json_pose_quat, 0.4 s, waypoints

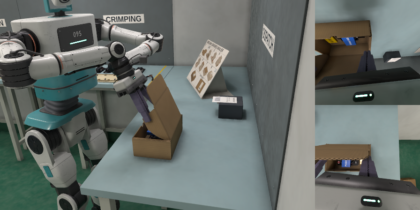R 534 -124 158, 39 7 -92, 7 -100 -5, 2. L 487 74 117, 68 17 -71, -28 96 -4, 2. Base. Camera 971 -876 564, -43 82 -38, 89 45 -5
{"right": {"position": [0.534, -0.124, 0.158], "rotation": [0.031, -0.978, -0.031, -0.202], "gripper": 0.002}, "left": {"position": [0.487, 0.074, 0.117], "rotation": [0.378, -0.141, 0.914, 0.035], "gripper": 0.002}, "base": [0.000, 0.000, 0.000]}

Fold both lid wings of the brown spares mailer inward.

{"right": {"position": [0.518, -0.126, 0.142], "rotation": [0.046, -0.956, -0.030, -0.288], "gripper": 0.000}, "left": {"position": [0.481, 0.074, 0.099], "rotation": [0.461, -0.140, 0.876, 0.034], "gripper": 0.000}}
